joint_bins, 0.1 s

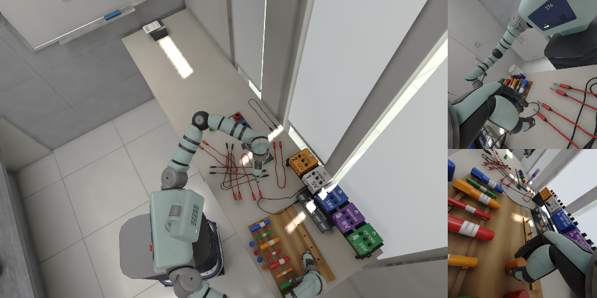R joints 79 60 -41 72 129 -91 -20, 650 -235 45, 0 0 -100, 31 95 0, 19, tips 13 21 105, 18 50 106, 3 55 106. L joints 135 77 -110 95 -51 83 80, 519 185 162, 0 0 -100, 25 97 0, 21, tips 13 -23 104, 18 -56 105, 3 -56 105. Torso joints 110. Base. Camera 384 -283 1509, 0 43 -90, 98 -18 -8

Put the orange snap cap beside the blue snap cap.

128 128 128 128 128 128 128 6 128 132 127 128 128 127 128 126 128 128 128 128 128 128 128 128 66 128 128 128 128 128 128 128 128 128 128 128 128 128
